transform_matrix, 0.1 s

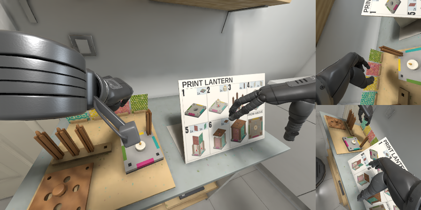R 356 -319 207, 0 0 -100, 71 71 0, 96, tips 15 -12 123, 21 106 124, 4 106 125, -13 107 122, -28 104 102. L 492 51 193, 44 27 -86, -76 63 -19, 15, tips 15 -26 124, 15 -68 125, 7 -44 74, -10 -40 66, -21 -39 59. Base. Head -10 21. Camera 214 -19 397, 80 -17 -58, -18 -98 4
right matrix: -0.707 0.707 0.001 0.356 0.707 0.707 0.001 -0.319 0.000 0.001 -1.000 0.207; gripper: 0.096; thumb: 0.015 -0.012 0.123; index: 0.021 0.106 0.124; middle: 0.004 0.106 0.125; ring: -0.013 0.107 0.122; little: -0.028 0.104 0.102
left matrix: -0.486 -0.755 0.440 0.492 -0.733 0.626 0.266 0.051 -0.477 -0.193 -0.858 0.193; gripper: 0.015; thumb: 0.015 -0.026 0.124; index: 0.015 -0.068 0.125; middle: 0.007 -0.044 0.074; ring: -0.010 -0.040 0.066; little: -0.021 -0.039 0.059
base: 0.000 0.000 0.000
head: -0.182 0.370

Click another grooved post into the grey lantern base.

right matrix: -0.707 0.707 0.000 0.356 0.707 0.707 -0.001 -0.319 -0.001 -0.001 -1.000 0.207
left matrix: -0.397 -0.848 0.350 0.489 -0.834 0.493 0.249 0.074 -0.384 -0.193 -0.903 0.191; thumb: 0.014 -0.025 0.124; index: 0.015 -0.068 0.126; middle: 0.006 -0.044 0.073; ring: -0.010 -0.041 0.066; little: -0.022 -0.039 0.059
